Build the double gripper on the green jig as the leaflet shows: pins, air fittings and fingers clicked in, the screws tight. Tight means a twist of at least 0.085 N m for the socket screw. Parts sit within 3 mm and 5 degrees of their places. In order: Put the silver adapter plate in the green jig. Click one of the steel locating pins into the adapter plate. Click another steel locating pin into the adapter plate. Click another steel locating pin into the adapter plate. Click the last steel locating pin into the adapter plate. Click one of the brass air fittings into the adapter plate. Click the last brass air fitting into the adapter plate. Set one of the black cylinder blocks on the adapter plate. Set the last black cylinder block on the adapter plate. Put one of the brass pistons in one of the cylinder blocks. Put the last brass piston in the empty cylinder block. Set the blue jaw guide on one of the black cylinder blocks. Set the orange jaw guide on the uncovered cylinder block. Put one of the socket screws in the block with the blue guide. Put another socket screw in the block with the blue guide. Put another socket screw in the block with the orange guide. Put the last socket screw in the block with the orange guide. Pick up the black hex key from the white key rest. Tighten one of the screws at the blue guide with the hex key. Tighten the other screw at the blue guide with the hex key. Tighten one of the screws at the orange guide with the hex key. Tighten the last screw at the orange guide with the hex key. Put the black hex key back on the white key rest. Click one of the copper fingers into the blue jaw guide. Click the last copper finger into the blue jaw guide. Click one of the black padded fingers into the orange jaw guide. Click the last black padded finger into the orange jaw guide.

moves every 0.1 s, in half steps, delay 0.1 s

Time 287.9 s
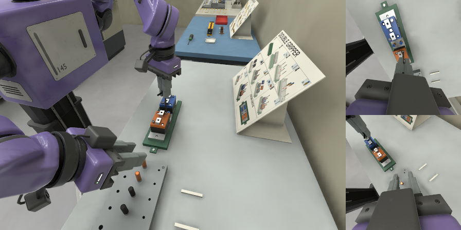C543 R480574300549571551572501431027e372543254 L493580360502600503573500431005e454478417

hold
hold
hold
L499504502499524502500
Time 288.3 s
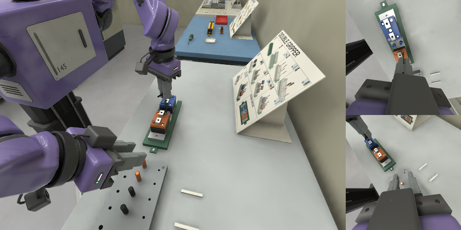C543 R480574300549571551572501431027e372543254 L493581360502600503573500431005e454478416

L499504502499554502500
L499504502499594502500e543510539
L499504502499624502500
L500504500499642502500e568526557
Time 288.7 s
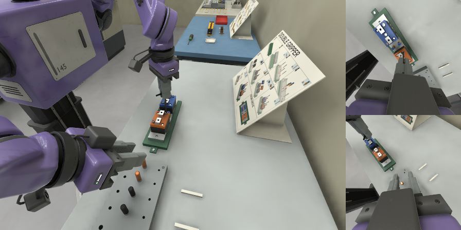C543 R480574300549571551572501431027e372543254 L493581360503600502545500411005e457478419

L500504500499650502500
L498504499502652501500e572540557
L498504499502652501500
L498504499502652501500
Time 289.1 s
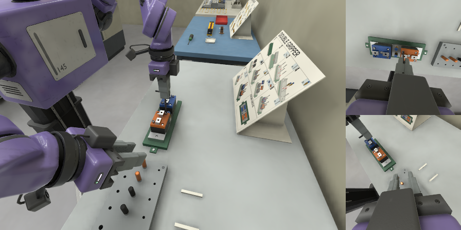C543 R480574300549571551572501431027e372543254 L493581360504600499460501408005e468483428

L500504500499652502500e564560549
L500504500499652502500
L500504500499652502500e556568542
L500504500499652502500
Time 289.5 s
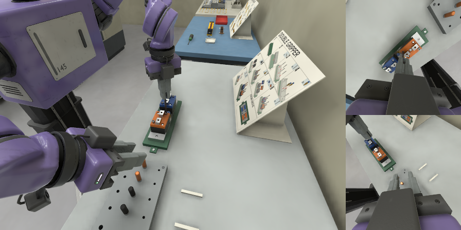C543 R480574300549571551572501431027e372543254 L493581360501600498404501473005e478491436

L498504499499652502500e545568529
L498504499499652502500
L497504501497652501500e537568521
L497504501497652501500
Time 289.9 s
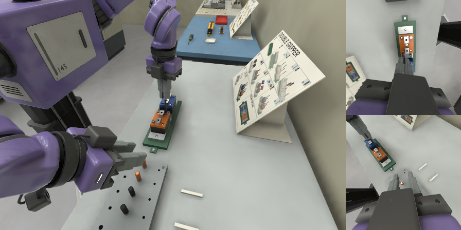C543 R481574300549571551572501431027e372543254 L493581360499600498419500558005e486502441

L497504501497652501500e529568514
L499504502499652502500
L500504500499652502500e522566504
L499504502499652502500
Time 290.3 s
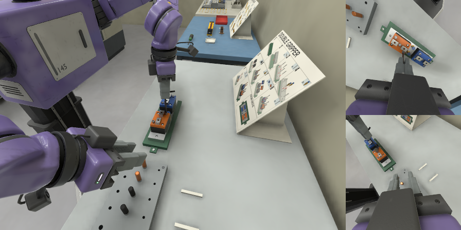C543 R480574300549571551572501431027e372543254 L493581360498600500494500600005e490512443

L499504502499652502500e517562500
L499504502499654502500
L499504502499650502500e512560496
L500504500499628502500
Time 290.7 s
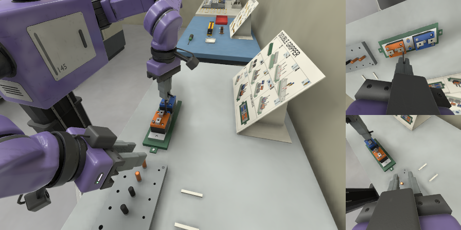C543 R481574300549571551572501431027e372543254 L493581360498600502574500567005e493522443

L500502500499600502500
L500494500499560502500
L500484500499526502500
L498482499499486502500e499490504
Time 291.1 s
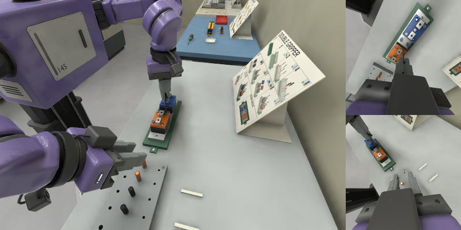C543 R481574300549571551572501431027e372543254 L493581360499600503598500519005e494528442

L498486499500450500500e497478503
L499496502500410500500e495468502
L500498500500378500500
L500500500500358500500e488448502
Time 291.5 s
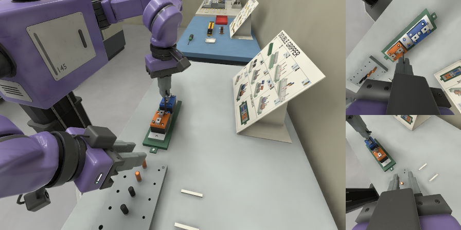C543 R480574300549571551572501431027e372543254 L493579360498600503587500550005e494525443

L500500500500352500500
L498498499500350500500e485448500
L498498499500350500500
L501498498502350501500e480446496
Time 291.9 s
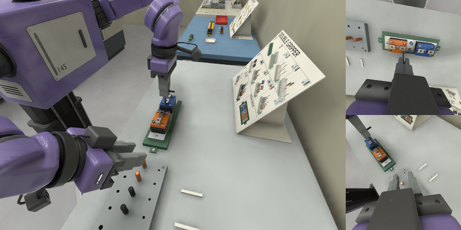C543 R480574300549571551572501431027e372543254 L493579360497600500518501598005e491515443

L503500499502350501500
L501500498500350500500e473442491
L500500500500348500500
L500498500500348500500e467440487
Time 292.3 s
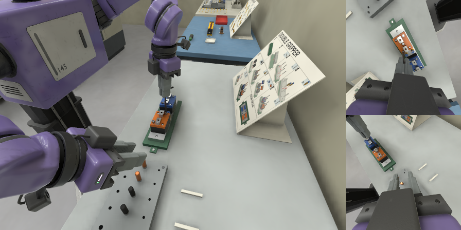C543 R481574300549571551572501431027e372543254 L493579360498600498435500576005e488506442

L502498501500348500500
L502498501500350500500e458442475
L502498501500350500500
L502500501500350500500
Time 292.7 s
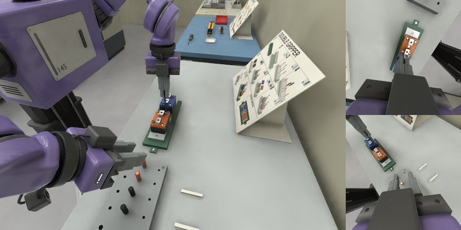C543 R480574300549571551572501431027e372543254 L493579360501600497401500485005e479493438

L502498501500350500500e445444459
L502500501500350500500
L502498501500350500500
L501500503500350500500e436460449
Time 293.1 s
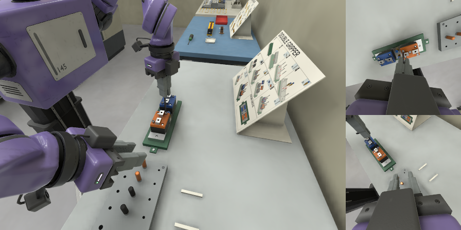C543 R480574300549571551572501431027e372542254 L493579360503600499449500414005e469483430

L501498503500348500500
L501498503500348500500
L501498503500354500500e439480448
L500500500500374500500
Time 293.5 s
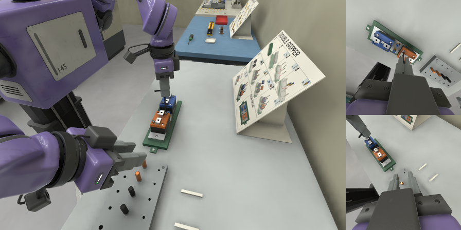C543 R480574300549571551572501431027e372543254 L493579360503600501525501403005e460479423

L500500500500402500500e470494473
L500502500500440500500e491500490
L499506502
L499508502
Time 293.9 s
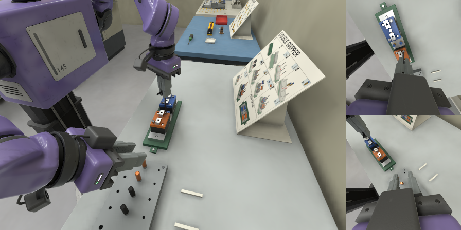C543 R480574300549571551572501431027e372543254 L493579360502600503572501430005e454477417

L499508502
L500508500
L500508500
L500508500
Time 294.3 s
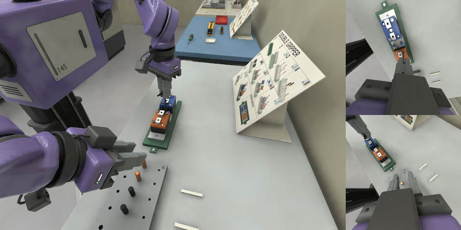C543 R480574300549571551572501431027e372543254 L493580360502600503573501431005e455478417

L500510500
L500512500
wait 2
L499502502
L499492502e503496510
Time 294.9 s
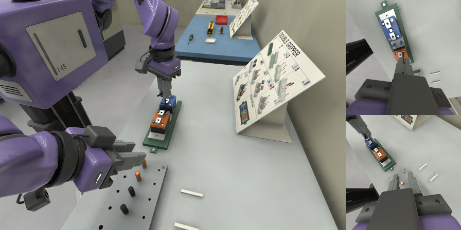C543 R480574300549571551572501431027e372543254 L493580360502600503573500431005e455478417

L500484500
L500480500
L500484500
hold
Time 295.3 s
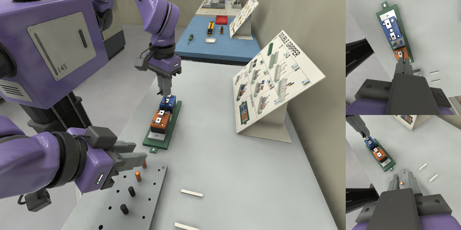C543 R481574300549571551572501431027e372543254 L493578360502600503572501431005e455477418

L500496500
hold
hold
hold
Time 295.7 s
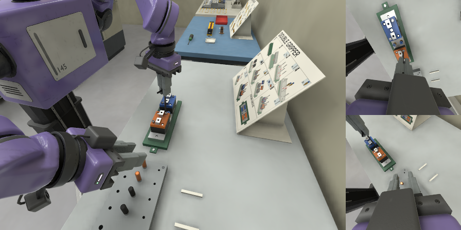C543 R480574300549571551572501431027e372543254 L493577360502600503573501431005e455477419

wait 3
L502508501501500498500
L502514501
L500518500501500496500
L500516500
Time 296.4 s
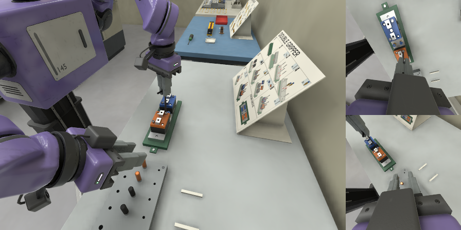C543 R480574300549571551572501431027e372543254 L494578360502600503572500431005e455477418

L500514500
L500510500
L500508500
hold
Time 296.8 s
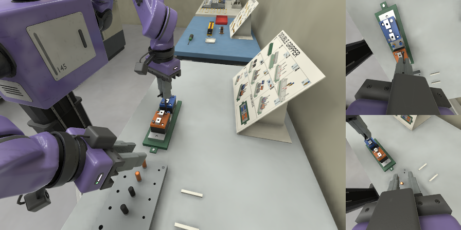C543 R480574300549571551572501431027e372543254 L494581360503600503573500431005e455478417

hold
L499502502500526500500
L499504502500554500500
L499504502499594502500e542510540
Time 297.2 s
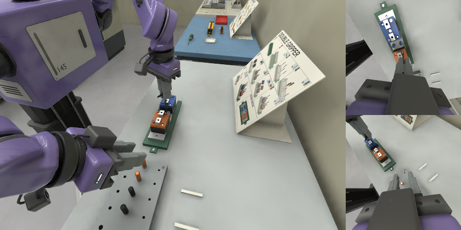C543 R480574300549571551572501431027e372543254 L494581360504600503570500429005e455478417

L499504502499622502500
L500504500501642503500e568526562
L500504500501650503500
L500504500502652501500e574544562
